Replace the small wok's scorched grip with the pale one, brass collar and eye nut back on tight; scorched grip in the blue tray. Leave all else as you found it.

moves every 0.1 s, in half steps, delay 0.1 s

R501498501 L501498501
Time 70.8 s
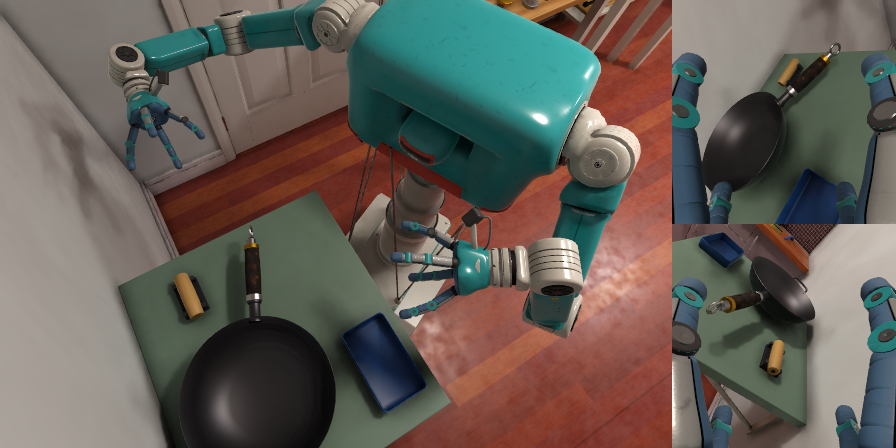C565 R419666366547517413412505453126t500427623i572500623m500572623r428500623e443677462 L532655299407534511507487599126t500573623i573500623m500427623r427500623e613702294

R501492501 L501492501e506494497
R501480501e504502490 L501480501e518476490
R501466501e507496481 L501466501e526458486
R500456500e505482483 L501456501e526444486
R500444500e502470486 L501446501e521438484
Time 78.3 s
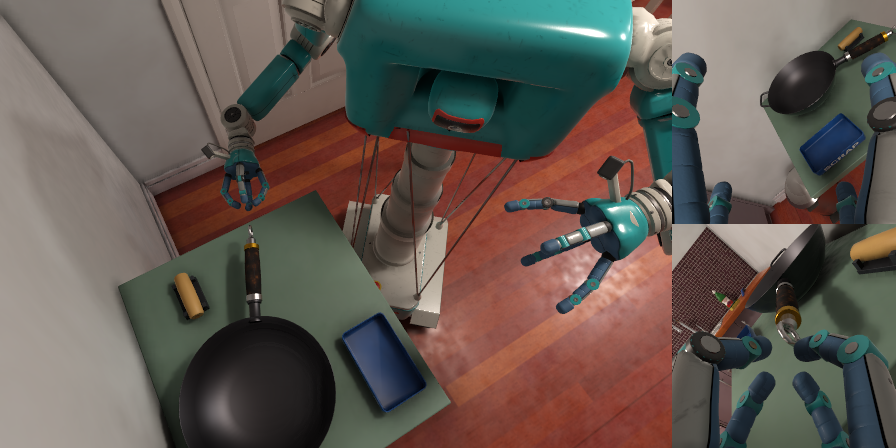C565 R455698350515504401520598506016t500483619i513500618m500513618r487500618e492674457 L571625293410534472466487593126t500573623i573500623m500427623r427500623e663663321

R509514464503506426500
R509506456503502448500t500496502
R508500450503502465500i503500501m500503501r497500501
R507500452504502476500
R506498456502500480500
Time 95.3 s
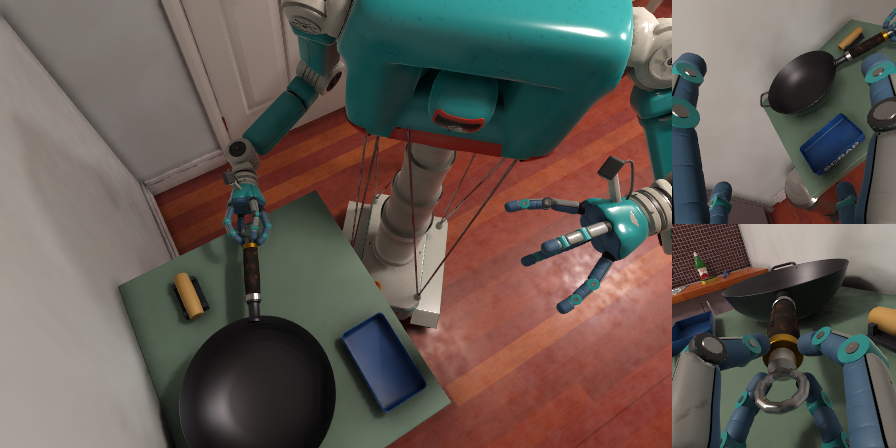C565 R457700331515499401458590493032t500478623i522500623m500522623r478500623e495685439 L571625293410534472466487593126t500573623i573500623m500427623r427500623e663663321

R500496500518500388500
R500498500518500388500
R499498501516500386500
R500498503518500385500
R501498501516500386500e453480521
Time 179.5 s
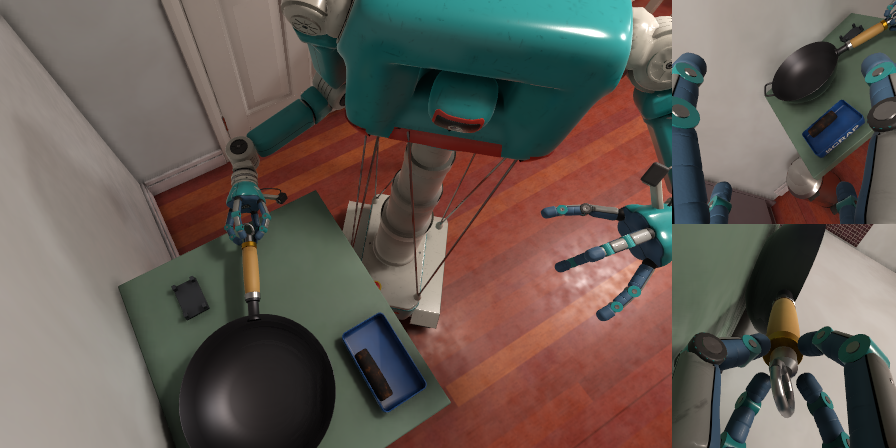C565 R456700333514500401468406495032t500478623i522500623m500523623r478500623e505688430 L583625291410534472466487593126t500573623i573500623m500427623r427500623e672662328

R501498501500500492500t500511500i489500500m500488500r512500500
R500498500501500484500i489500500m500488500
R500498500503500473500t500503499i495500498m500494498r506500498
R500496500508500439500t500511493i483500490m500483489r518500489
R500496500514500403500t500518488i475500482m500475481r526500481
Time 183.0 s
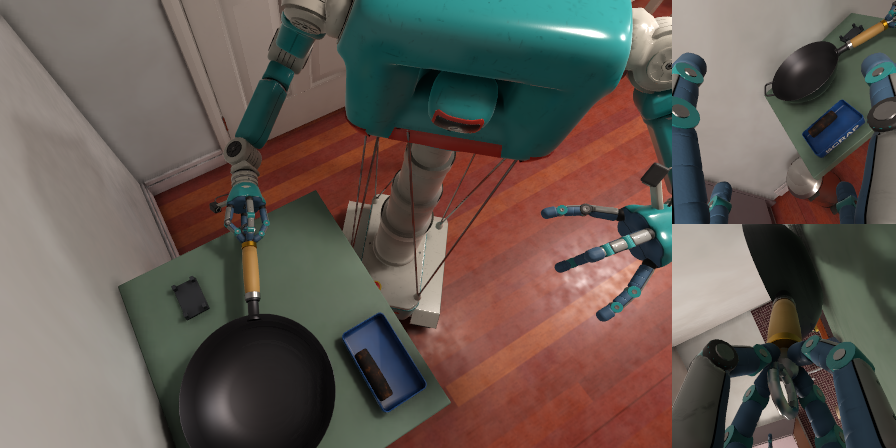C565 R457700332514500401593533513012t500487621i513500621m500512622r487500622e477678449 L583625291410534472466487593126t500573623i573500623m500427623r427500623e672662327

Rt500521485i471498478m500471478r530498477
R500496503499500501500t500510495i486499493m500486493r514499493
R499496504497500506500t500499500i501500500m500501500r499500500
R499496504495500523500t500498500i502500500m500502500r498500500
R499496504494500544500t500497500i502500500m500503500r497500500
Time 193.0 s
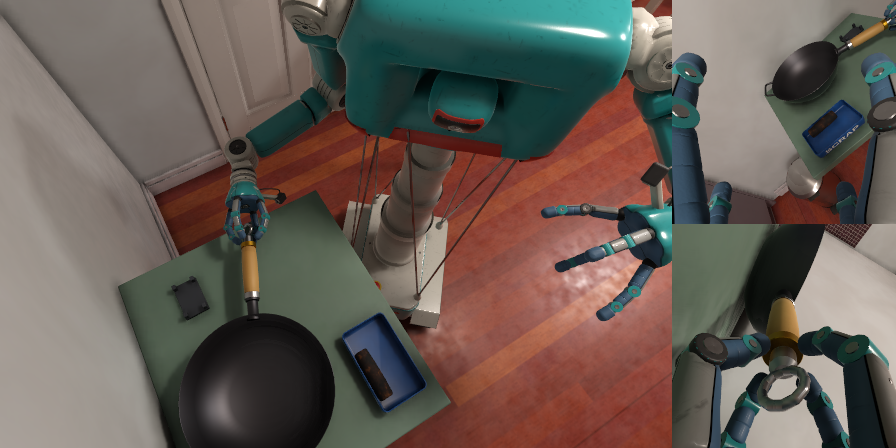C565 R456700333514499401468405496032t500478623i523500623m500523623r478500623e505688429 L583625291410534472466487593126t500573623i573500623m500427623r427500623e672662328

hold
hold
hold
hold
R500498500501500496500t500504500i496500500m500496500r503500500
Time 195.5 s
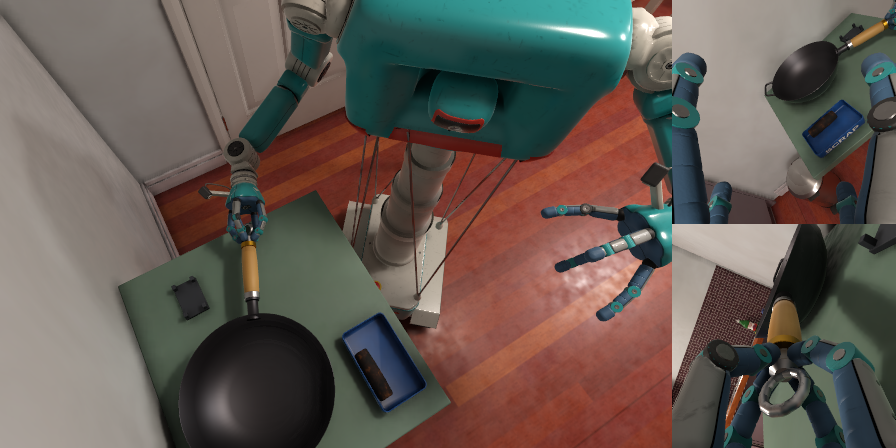C565 R456700332514500401546588506013t500487621i513500621m500513621r487500621e487682444 L583625291410534472466487593126t500573623i573500623m500427623r427500623e672662328

R501496501515500391500
R500496500511498430500
hold
R500496500501500496500
R501496501
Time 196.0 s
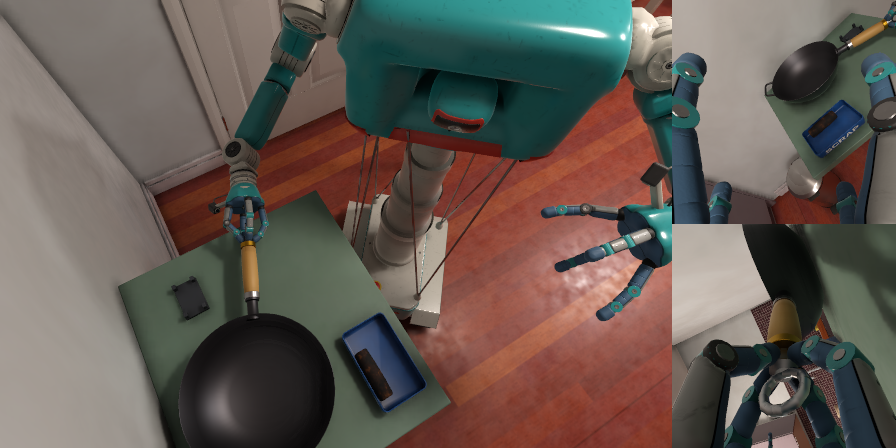C565 R456700332515500401593533514013t500487622i513500622m500513621r487500621e479679448 L583625291410534472466487593126t500573623i573500623m500427623r427500623e672662328

hold
hold
hold
hold
hold
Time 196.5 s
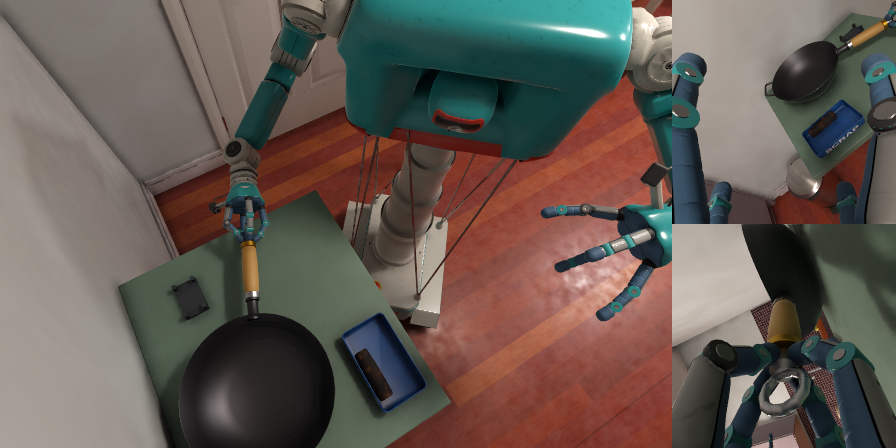C565 R456700332515500401594533514013t500487622i513500622m500513621r487500621e479679448 L583625291410534472466487593126t500573623i573500623m500427623r427500623e672662328

Rt500518489i475499484r524499484
Ri475499484r524499484
Ri475499483r524499484
Ri475499483r524499484
Ri475499483r524499484
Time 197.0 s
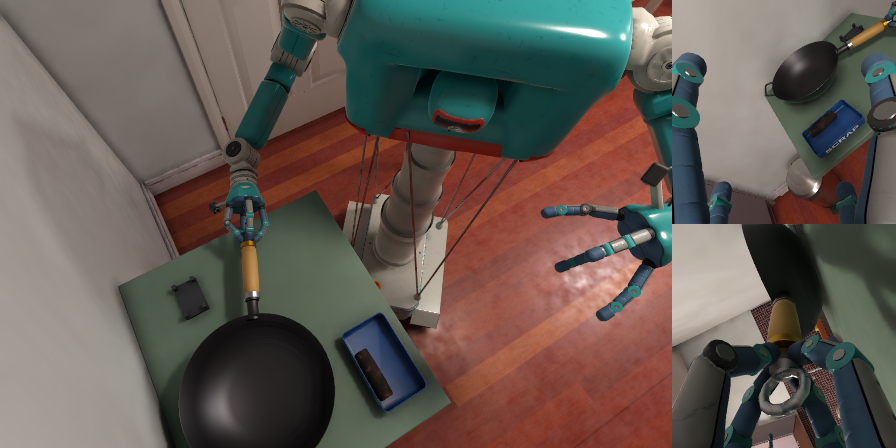C565 R456700332515500401594533514013t500487622i513500622m500513621r487500621e479679448 L583625291410534472466487593126t500573623i573500623m500427623r427500623e672662328

Ri475499483r524499484
Ri475499483r524499484
Ri475498483r524498484
Ri475498483r524498484
Ri475498483r524498484
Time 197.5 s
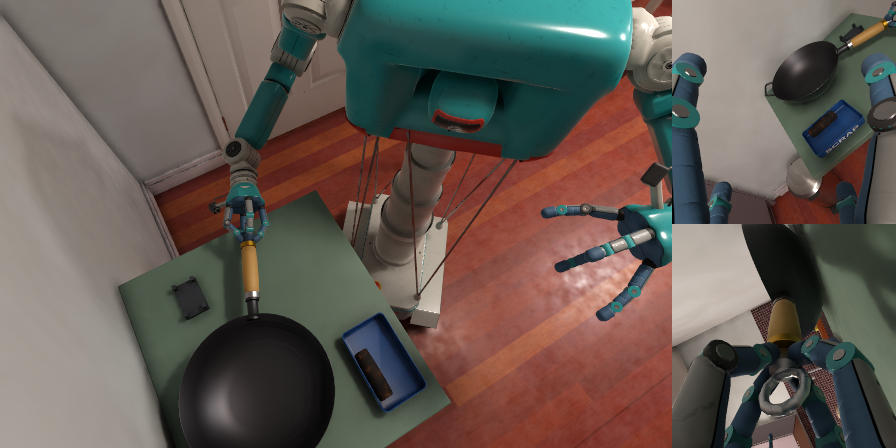C565 R456700332515500401594533514013t500487622i513500622m500513621r487500621e479679448 L583625291410534472466487593126t500573623i573500623m500427623r427500623e672662328

Ri475498483r524498484
Ri475498483r524498484
Ri475498483r524498484
Ri475498483r524498484
Rt500515491i478498486m500479487r521498487
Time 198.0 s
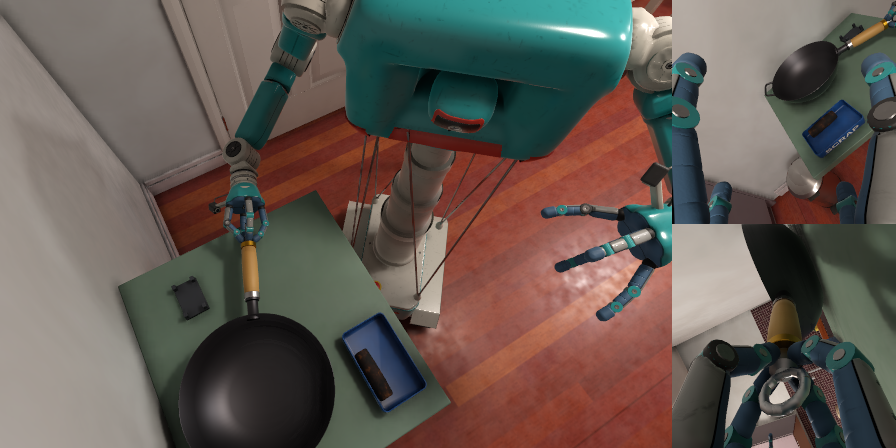C565 R456700332515500401594533514013t500487622i513500622m500513621r487500621e479679448 L583625291410534472466487593126t500573623i573500623m500427623r427500623e672662328

R500496503499500501500t500507496i490499495m500491495r509499495
R499496504497500506500t500499500i501500500m500501500r499500500
R499496504495500523500t500498500i502500500m500502500r498500500
R500496506493500545500t500497500i502500500m500502500r497500500
R500496506489500572500t500496500i503500500m500503500r496500500
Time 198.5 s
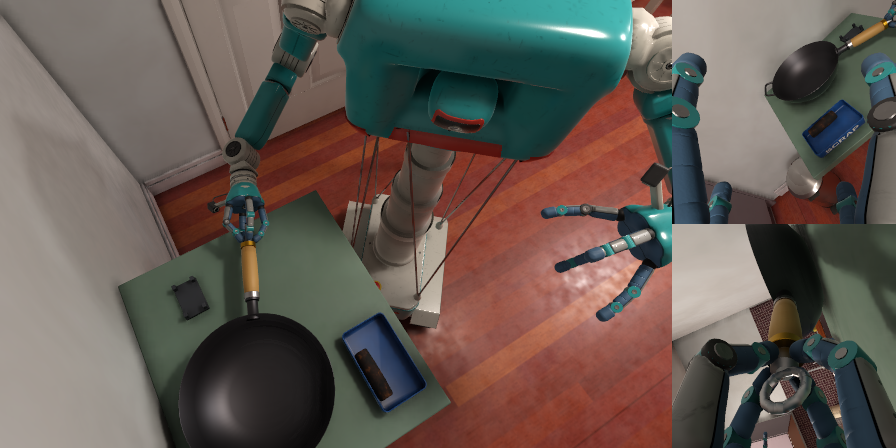C565 R456700332515499401589544513018t500485622i516500623m500516622r485500622e481679447 L583625291410534472466487593126t500573623i573500623m500427623r427500623e672662328

R500498503486500597500t500495501i505500500m500506501r495500501
R500498500482500609500t500495501i506500500m500507501r495500501
R500498500482500612500t500496501m500505501r496500501
R500498500484500614500i503500500r497500501
R500498500484500614500
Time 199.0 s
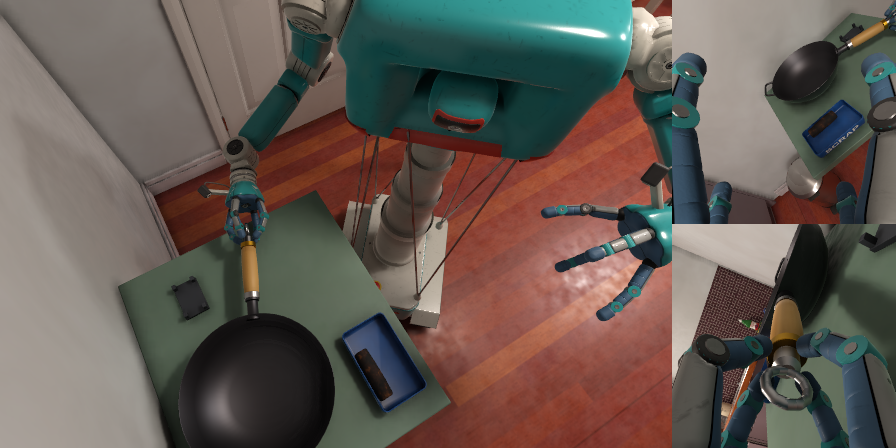C565 R456700333515499401518598502031t500479623i522500623m500522623r480500622e491683442 L583625291410534472466487593126t500573623i573500623m500427623r427500623e672662328

R500498500482500612500t500499500
R500498500481500614500r499500500
R500498500481500614500
R500498500484500614500
R500498500484500614500
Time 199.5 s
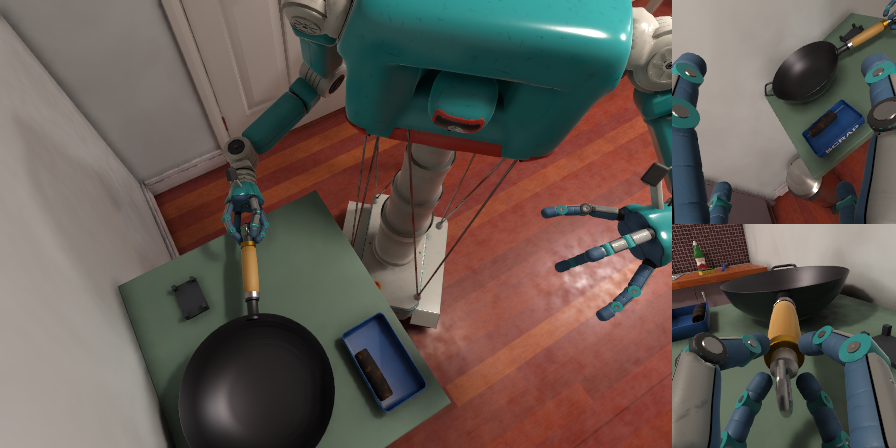C565 R456700333515499401431572489032t500477623i523500623m500523623r478500623e497686437 L583625291410534472466487593126t500573623i573500623m500427623r427500623e672662328

R500498500482500615500
R501498501481500614500
R500498500482500612500
R500498500482500612500
R499498501482500615500
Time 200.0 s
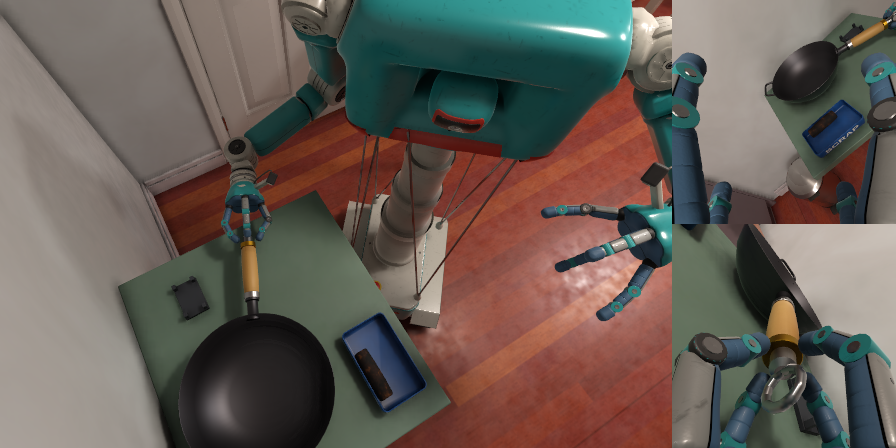C565 R456700333515499401407465486032t500477623i523500623m500523623r478500623e503688431 L583625291410534472466487593126t500573623i573500623m500427623r427500623e672662328

R499498501484500614500
R500496500483500611500
R500496500488500577500
R501498501495500531500
hold
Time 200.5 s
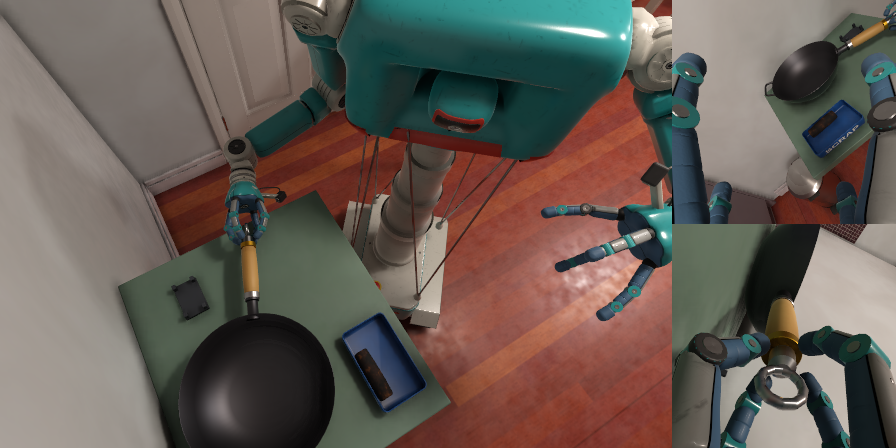C565 R456700333515500401467406495032t500477623i523500623m500523623r478500623e505688429 L583625291410534472466487593126t500573623i573500623m500427623r427500623e672662328

hold
hold
hold
hold
R499498499
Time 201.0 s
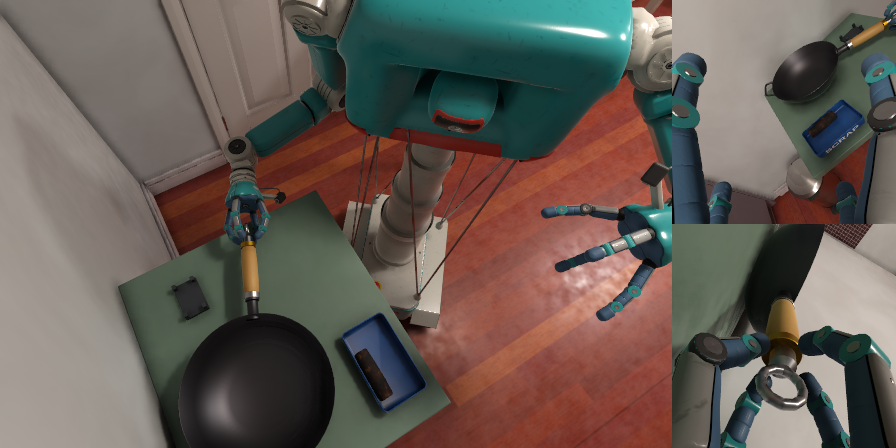C565 R456700333515500401468405495032t500477623i523500623m500523623r478500623e505688429 L583625291410534472466487593126t500573623i573500623m500427623r427500623e672662328

hold
hold
hold
R500498503
hold
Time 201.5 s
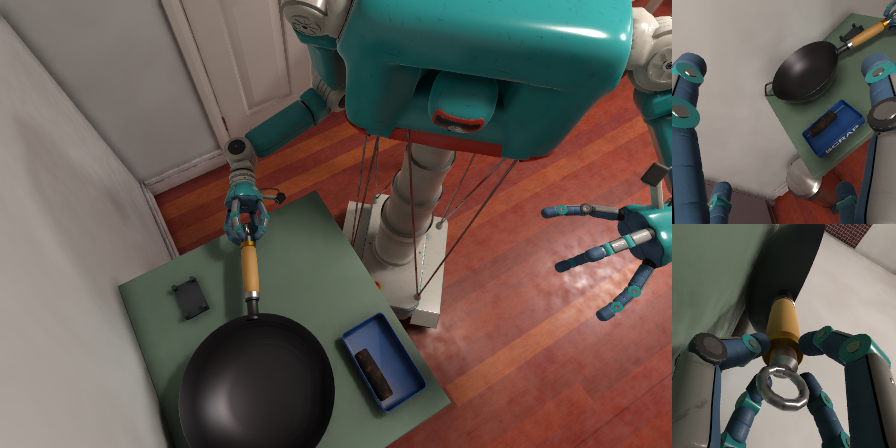C565 R456700333515500401468406495032t500477623i523500623m500523623r478500623e505688429 L583625291410534472466487593126t500573623i573500623m500427623r427500623e672662328

hold
R500498500
R500498500499500499500t500508500i493500500m500491500r508500500
R501498499500500494500t500512500i489500500m500488500r511500500
R501498499502500489500t500511500i489500500r511500500
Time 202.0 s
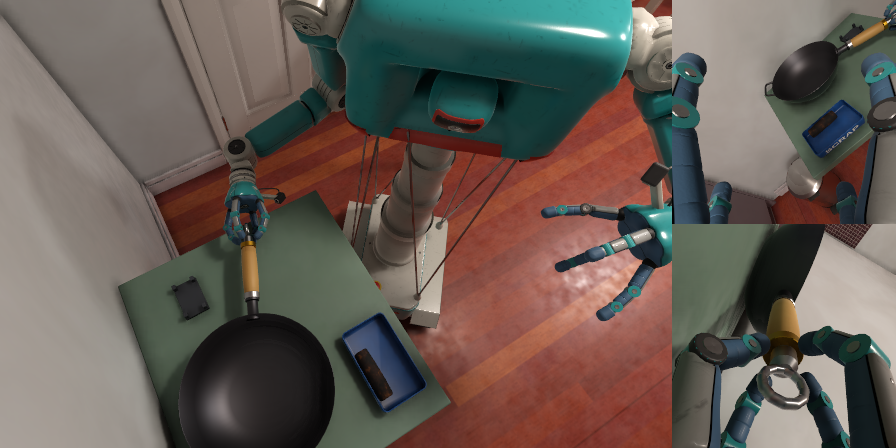C565 R456700333515499401467406496026t500481623i521500623m500520624r480500623e505688429 L583625291410534472466487593126t500573623i573500623m500427623r427500623e672662328

R501498499502500483500t500505500i495500500r505500500
R500496500506500459500t500501499i499500500m500497499r501500499
R501496499513500419500t500510494i488500493m500485492r513500493
R501498499517500392500t500518489i477500486m500476484r523500485
R501498499516500383500t500521487i474500483m500473481r526500482
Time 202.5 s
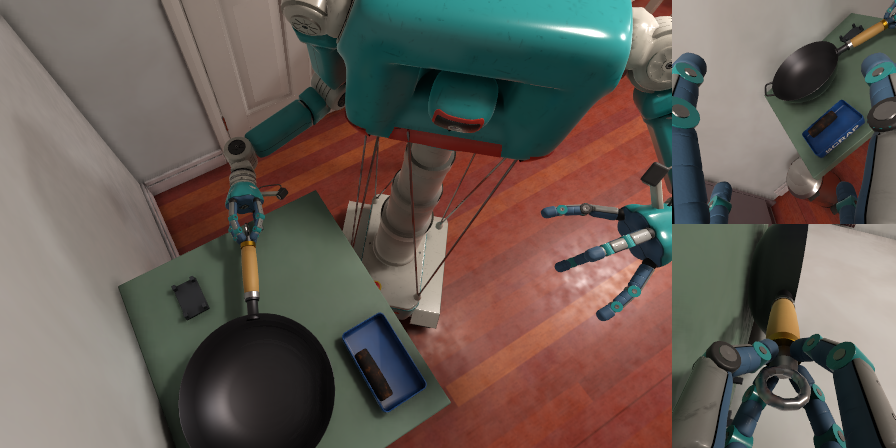C565 R456700332515500401437423491015t500485624i515500623m500514624r486500623e504688430 L583625291410534472466487593126t500573623i573500623m500427623r427500623e672662328

R500498500516500383500t500521487i474500482m500472480r527500481
R500496500519500383500t500522486i473500481m500471479r528500480
R500496500518500382500i472500480m500470478r529500480
R500496500518500382500
R500496500518500382500
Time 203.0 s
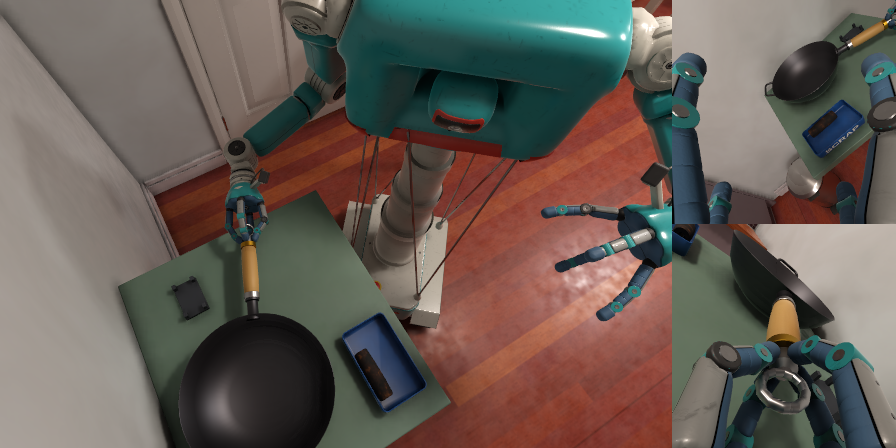C565 R456700332515499401406531486013t500487623i513500622m500513623r487500622e499687435 L583625291410534472466487593126t500573623i573500623m500427623r427500623e672662328

R500496500516500383500
R501498501516500383500
R501496501519500383500
R500496500518500382500
R500496500518500382500i473500481r528500480
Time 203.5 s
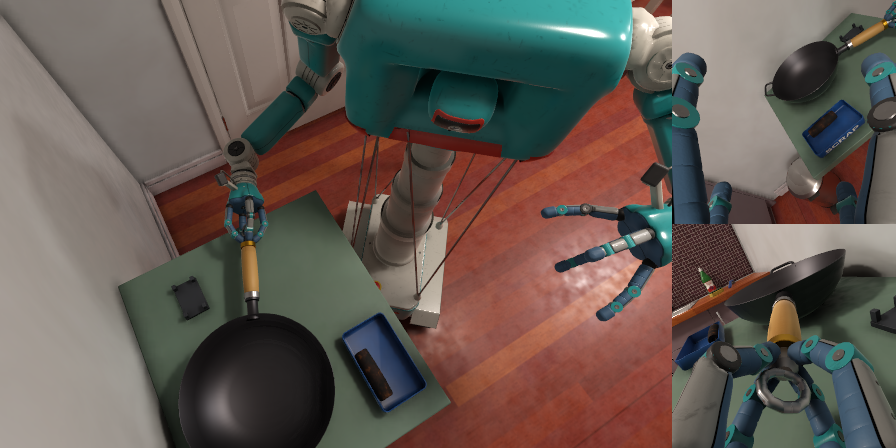C565 R456700332515499401473596495012t500487623i513500622m500513623r487500622e494685440 L583625291410534472466487593126t500573623i573500623m500427623r427500623e672662328

R500496500518500382500
R501496499518500382500
R503496500516500383500
R501498501516500383500
R500498500514500409500
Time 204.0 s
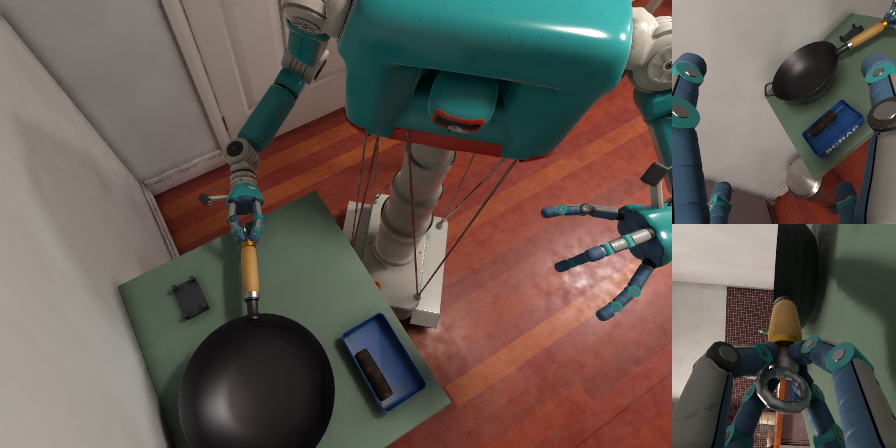C565 R456700332514499401579560511012t500487623i513500622m500513623r487500622e483680446 L583625291410534472466487593126t500573623i573500623m500427623r427500623e672662328

R500496500507500455500
hold
hold
hold
hold
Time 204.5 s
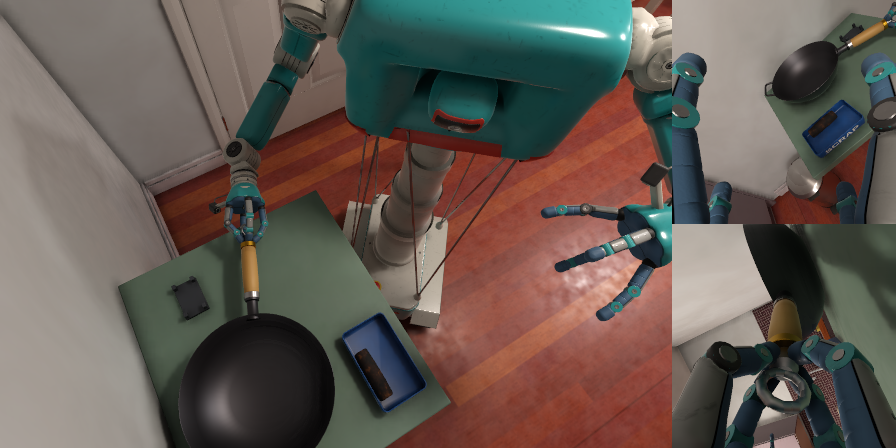C565 R456700332514499401594532513012t500487623i513500622m500513623r487500622e480679447 L583625291410534472466487593126t500573623i573500623m500427623r427500623e672662328

hold
hold
R501496499
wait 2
R500496500500498503500t500511494i485499492m500484491r515499492
R499496501499498510500t500499500i499500500m500499500r501500500
R499496501497500527500t500498500i501500500m500501500r499500500
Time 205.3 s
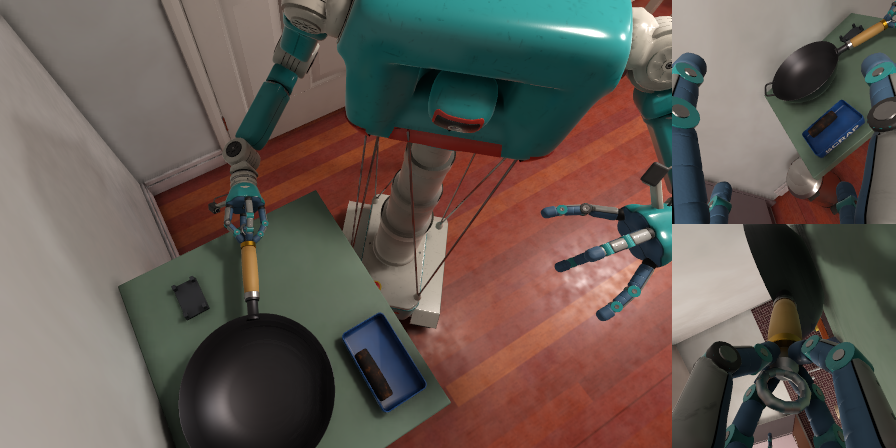C565 R456700332515500401592536514014t500486623i514500623m500513623r487500623e480679447 L583625291410534472466487593126t500573623i573500623m500427623r427500623e672662328

R500496503493500548500t500497500i502500500m500502500r497500500
R500498503487500578500t500497499i503500499m500503499r496500499
R499498501483500600500t500493500i506500499m500508499r492500500
R500498500483500611500i507500499m500509499
R500498500484500614500i505500500m500507500
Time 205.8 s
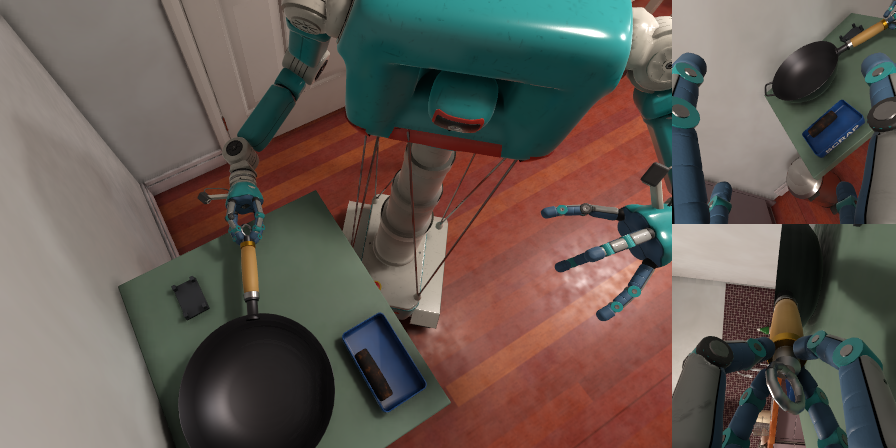C565 R456700332515499401544590506028t500479623i521500622m500520623r481500623e488683443 L583625291410534472466487593126t500573623i573500623m500427623r427500623e672662328

R500500500481500614500m500503500
R500500500481500614500i500500501
R500498500484502614500r499500500
R501496501484502614500m500499500
R500498503482500615500
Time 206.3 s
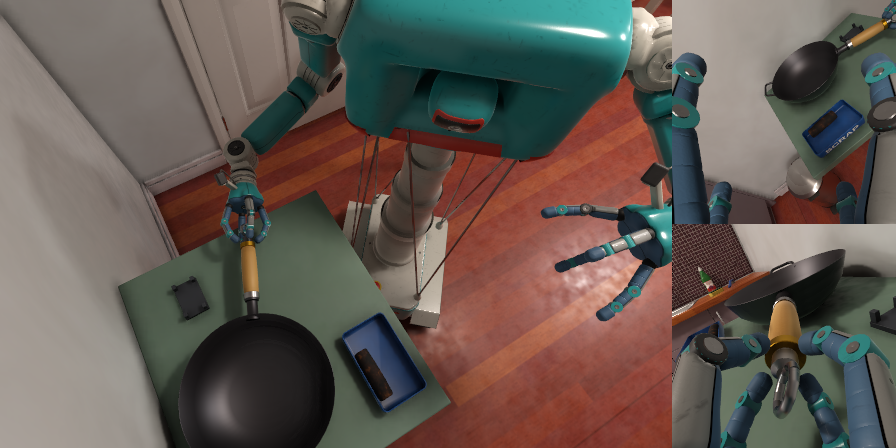C565 R456700332514500401444583492033t500477623i523500623m500523623r478500623e497686438 L583625291410534472466487593126t500573623i573500623m500427623r427500623e672662328

R500498500481498614500
R500498500482500612500
R500498500484500614500
R500496500484500614500
R500496500481500614500
